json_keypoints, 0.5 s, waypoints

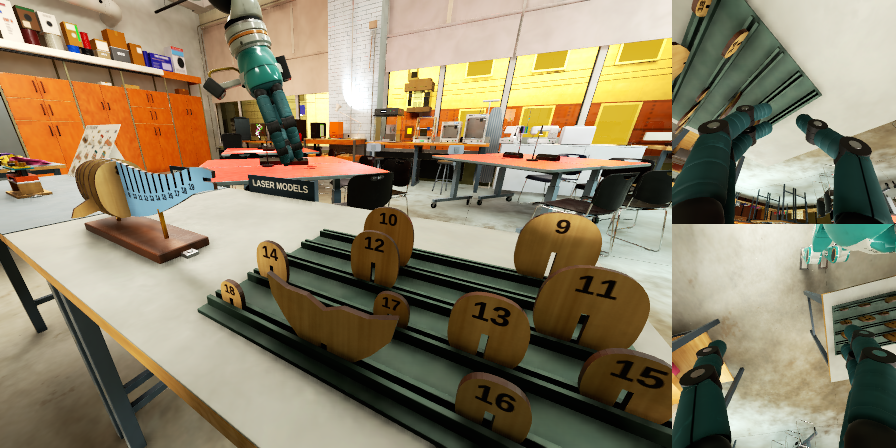R 292 -329 1333, 0 0 -100, 0 100 0, 126, tips 0 -75 146, 12 74 147, -12 74 147. L 451 404 1034, 21 -21 -95, 57 82 -5, 26, tips 0 22 146, 12 -21 147, -12 -21 147. Base. Head 41 20. Camera 178 61 1064, 71 62 -34, 66 -75 0
{"right": {"points": [290.9, -328.4, 1452.9, 291.5, -401.7, 1333.0, 291.6, -255.6, 1332.7], "thumb": [0.0, -74.9, 145.6], "index": [11.5, 73.6, 146.7], "middle": [-11.5, 73.6, 146.7]}, "left": {"points": [425.8, 429.0, 1148.3, 464.2, 422.6, 1032.5, 437.8, 384.9, 1035.0], "thumb": [0.0, 22.2, 145.5], "index": [11.5, -21.4, 147.2], "middle": [-11.5, -20.6, 146.7]}, "base": [0.0, 0.0, 0.000], "head": [0.719, 0.349]}

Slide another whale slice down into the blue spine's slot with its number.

{"right": {"points": [290.9, -328.6, 1452.6, 291.4, -401.8, 1332.7, 291.5, -255.7, 1332.5]}, "left": {"points": [527.2, 257.0, 1136.5, 559.9, 234.8, 1020.8, 519.2, 212.4, 1023.0], "thumb": [0.0, 22.8, 145.5], "index": [11.5, -21.5, 147.1], "middle": [-11.5, -20.6, 146.6]}, "base": [0.0, 0.1, 0.000], "head": [0.718, 0.349]}
